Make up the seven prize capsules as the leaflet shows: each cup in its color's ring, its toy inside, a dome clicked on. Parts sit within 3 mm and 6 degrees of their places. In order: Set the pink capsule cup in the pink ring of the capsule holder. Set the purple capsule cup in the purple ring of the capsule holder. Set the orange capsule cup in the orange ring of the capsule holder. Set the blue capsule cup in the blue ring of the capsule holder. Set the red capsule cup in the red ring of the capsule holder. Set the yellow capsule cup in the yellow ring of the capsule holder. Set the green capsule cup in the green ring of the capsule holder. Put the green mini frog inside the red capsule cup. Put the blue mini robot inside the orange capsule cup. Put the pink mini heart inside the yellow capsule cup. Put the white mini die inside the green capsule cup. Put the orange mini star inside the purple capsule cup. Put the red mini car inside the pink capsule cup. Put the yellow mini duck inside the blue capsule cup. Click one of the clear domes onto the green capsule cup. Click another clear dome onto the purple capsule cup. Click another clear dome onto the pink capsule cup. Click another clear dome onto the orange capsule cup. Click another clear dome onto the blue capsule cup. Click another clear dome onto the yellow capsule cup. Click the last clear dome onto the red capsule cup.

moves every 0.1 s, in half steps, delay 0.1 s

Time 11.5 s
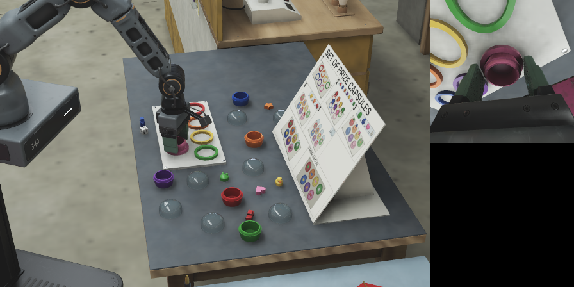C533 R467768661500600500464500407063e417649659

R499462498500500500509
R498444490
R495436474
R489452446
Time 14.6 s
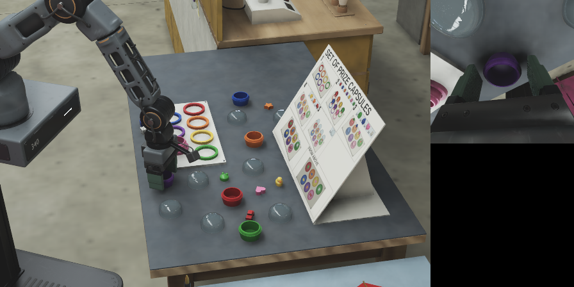C533 R460770624500600500464500407071e414649638

hold
hold
hold
hold
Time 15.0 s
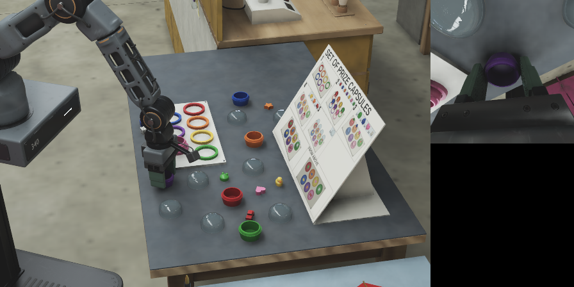C533 R460770624500600500464500407052e414649638

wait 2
R500480500
R500458504
R500436520
R503428540
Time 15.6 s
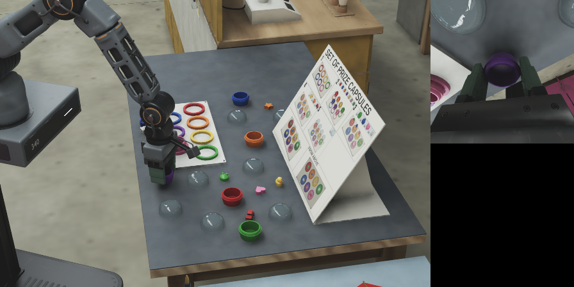C533 R460764624500600500464500407052e410644640

R506446572
R507472600
R508492617
R509498625501500502500
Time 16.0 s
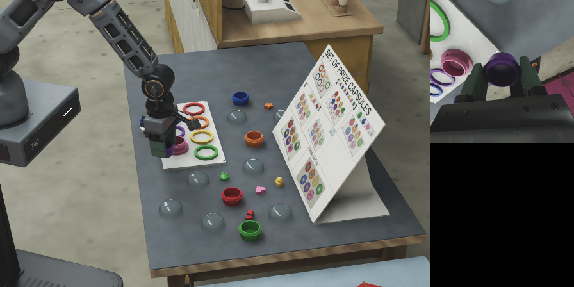C533 R461754642500600500464500407052e407638651

R508500628
R509502623
R507504615
R506508598
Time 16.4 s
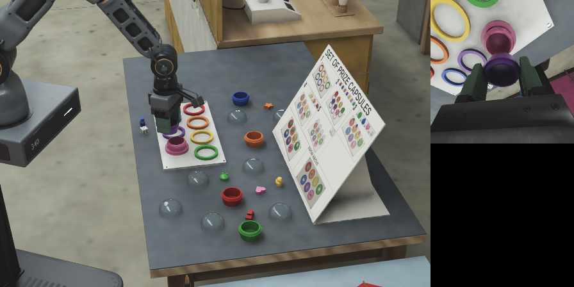C533 R463755668500600499464499407052e408640664

R505512566
R505518535
R504512514
hold
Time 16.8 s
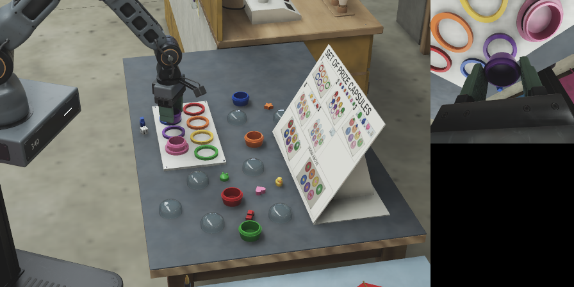C533 R464757681500600500464500407052e410642669

hold
hold
R499518498
R499536498
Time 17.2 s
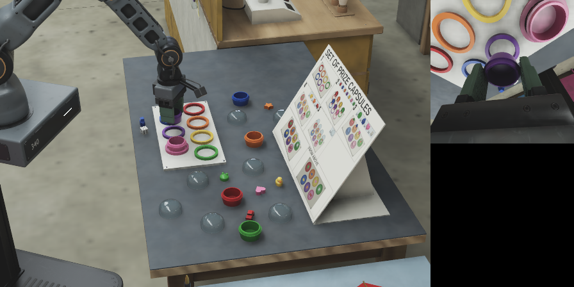C533 R464758681500600500464500407052e411643669

R500544500
R500544500
R500532500
R502518499500500500511
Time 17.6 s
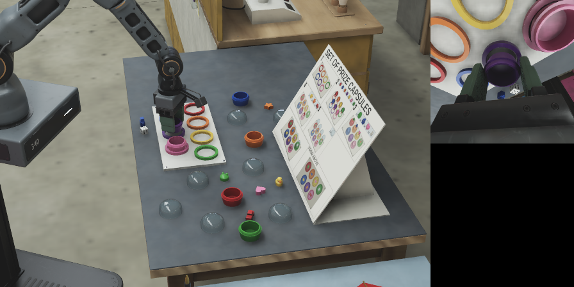C533 R464767681499600500464500407052e415648670

R500508500
hold
hold
hold
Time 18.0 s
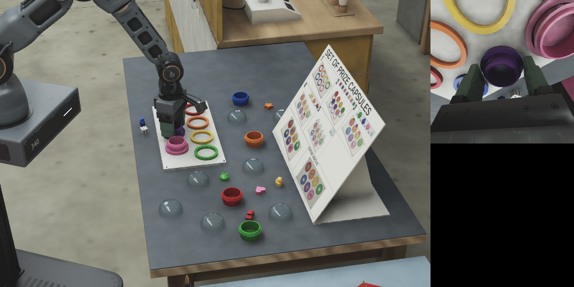C533 R464769681499600500464500407063e416649670

hold
R500484500
R499466498500500500509
R498448490
R498438475
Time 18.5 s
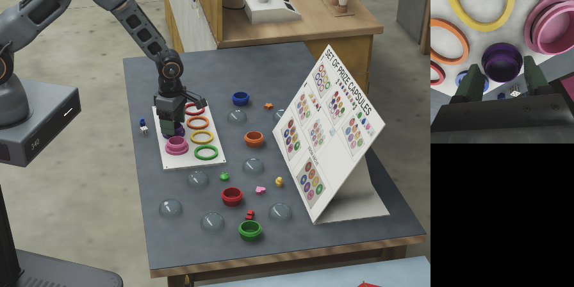C533 R464764680499600500464500407063e412645669

R495448445500498500500
R494468417
R494484398
R493494391
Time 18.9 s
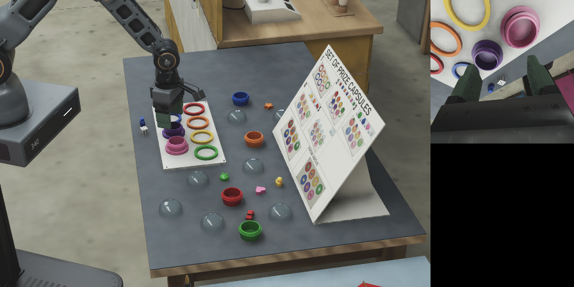C533 R463754667500600500464500407072e408639660

R492500388
R492500388
R493500385497498499500
R494500387
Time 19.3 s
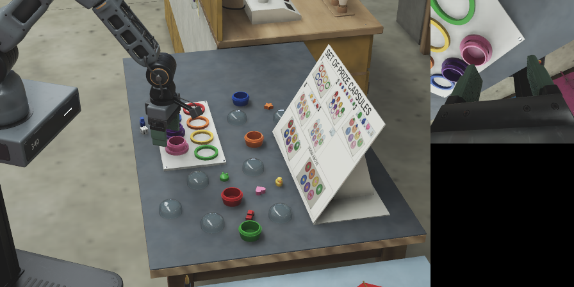C533 R461754643500600501465501407072e407638648

R492502388
R493502390500498500500
R494504402
R495508419
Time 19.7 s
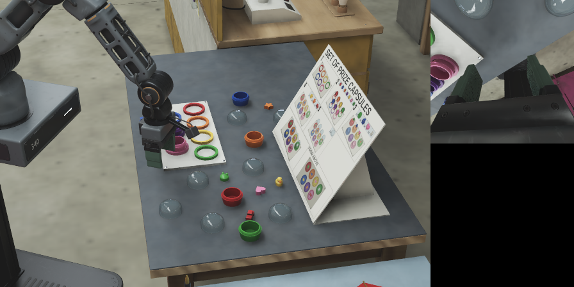C533 R459754619500600501466501406072e406641637

R496514447498500501500
R499516472
hold
hold
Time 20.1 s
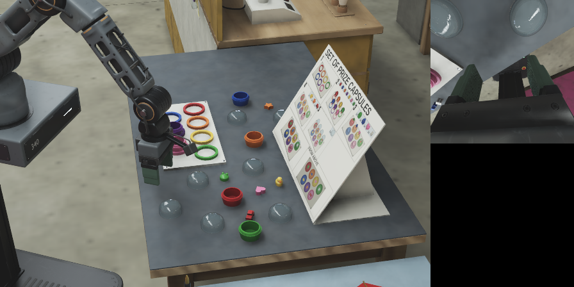C533 R459757609500600500466500406072e407643633

R500500500
hold
B501500501
B506500508
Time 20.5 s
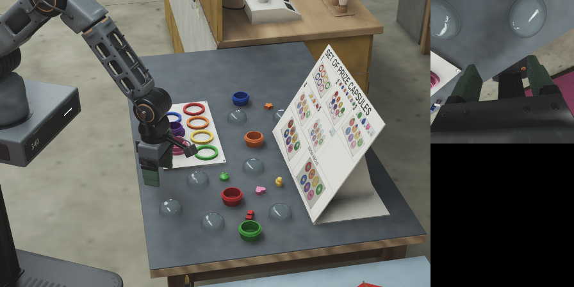C533 R459757609500600500466500406072e407643633

B515500521
B526501537
R503502503 B536502551
B543502560
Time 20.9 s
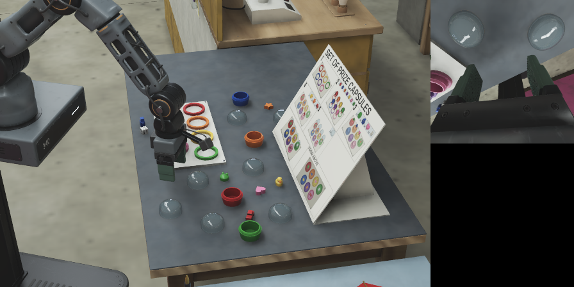C533 R473757618500600500476500403072e420643637

B548503566
B552504572
R503500501 B553504573
B551503568
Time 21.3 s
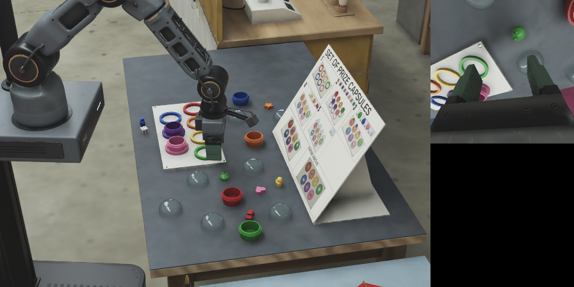C533 R501757643500600500497500400072e444643649

B546503561
B539502553
B530502542
B521501528
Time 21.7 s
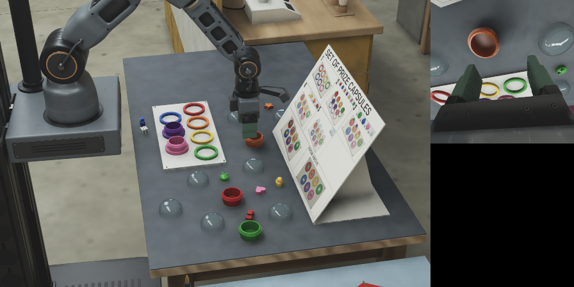C533 R519757665500600500513500401072e462643662

R497498497 B510501512
R498498496
hold
hold
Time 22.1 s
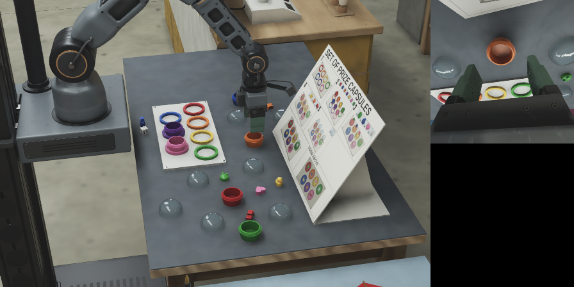C533 R521757667500600500515500401072e464643663

hold
R501512502 B500500500
R499526503
R500540504
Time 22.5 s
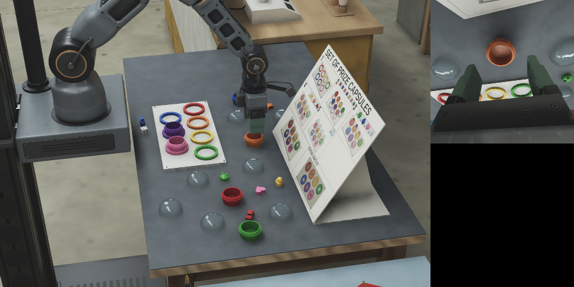C533 R521760668500600500515500401072e465645664

R502546504
R501544502
R500536500
R500524500
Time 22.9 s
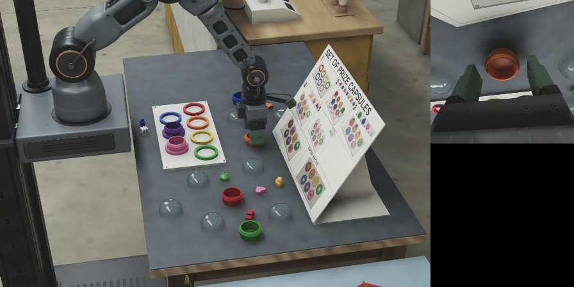C533 R521769668500600500515500401072e470650664

R500514500
R500506500
R500502500
hold
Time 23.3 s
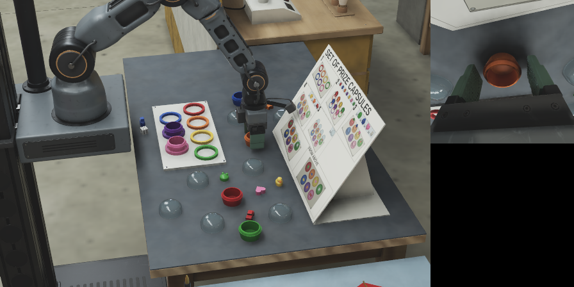C533 R521771668500600500515500401072e471652664

R500500500500500500477
hold
hold
hold
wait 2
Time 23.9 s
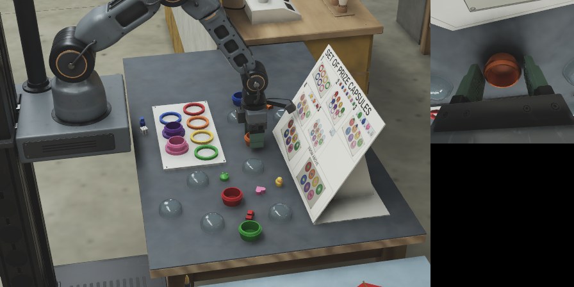C533 R521771668500600500515500401054e471652664

hold
hold
hold
hold
R500484500
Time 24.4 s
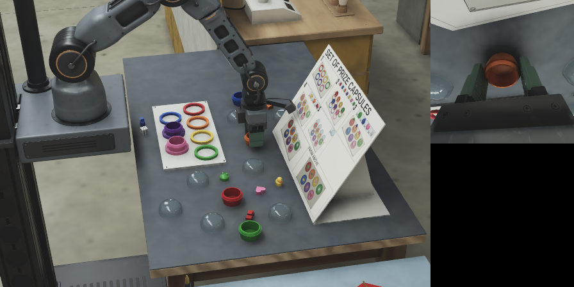C533 R521771668500600500515500401052e471652664

R498464501
R490440507
R478430514
R458442528
